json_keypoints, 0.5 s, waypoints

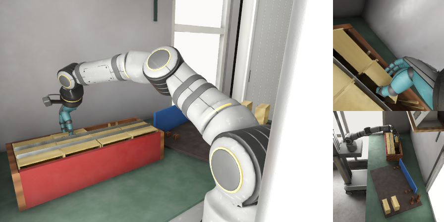R 662 114 126, -13 -1 -99, 99 -1 -13, 43, tips 14 10 105, 21 65 105, 6 65 105. Base. Camera -91 291 428, 74 -60 -30, -62 -78 2
{"arm": {"points": [678.3, 116.0, 244.6, 631.0, 114.8, 129.9, 693.4, 114.2, 121.4], "thumb": [13.5, 9.8, 104.6], "index": [20.5, 65.2, 105.2], "middle": [5.5, 65.4, 105.3]}, "base": [0.0, 0.0, 0.000]}

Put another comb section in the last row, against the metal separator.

{"arm": {"points": [679.5, 111.3, 267.1, 630.0, 110.3, 153.2, 693.4, 109.9, 143.7], "thumb": [13.5, 10.4, 104.6], "index": [20.5, 66.8, 105.2], "middle": [5.5, 68.0, 105.3]}}
